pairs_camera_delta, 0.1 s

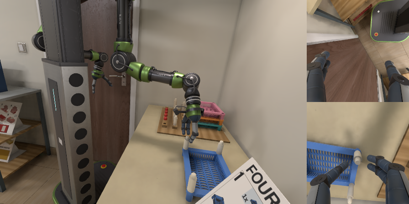R 159 151 639, -8 94 33, -13 -34 93, 43, tips 0 -31 145, 12 30 146, -12 30 147. L -404 -111 1124, 13 86 49, -70 43 -56, 126, tips 0 75 145, 12 -74 147, -12 -74 147. Base. Camera 437, 8 -95 -31

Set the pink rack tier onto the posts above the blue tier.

R: position x=+25 y=-34 z=+22 rotation rx=+0.0 ry=+1.9 rz=+0.1 grip=+1 thumb thumb_x=+0 thumb_y=+0 thumb_z=+0 index index_x=+0 index_y=+0 index_z=+0 middle middle_x=+0 middle_y=+0 middle_z=+0 | L: position x=+0 y=+0 z=+0 | base forward=+0 left=+0 turn_left=+0.0
